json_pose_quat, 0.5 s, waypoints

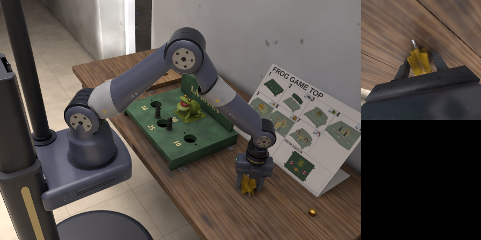R 460 -342 13, 0 0 -100, 78 -63 0, 57. Base. Camera -185 -812 832, 47 65 -60, 83 -55 7
{"arm": {"position": [0.460, -0.342, 0.013], "rotation": [0.001, 0.903, 0.430, -0.003], "gripper": 0.057}, "base": [0.000, 0.000, 0.000]}

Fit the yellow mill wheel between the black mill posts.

{"arm": {"position": [0.460, -0.343, 0.014], "gripper": 0.006}}
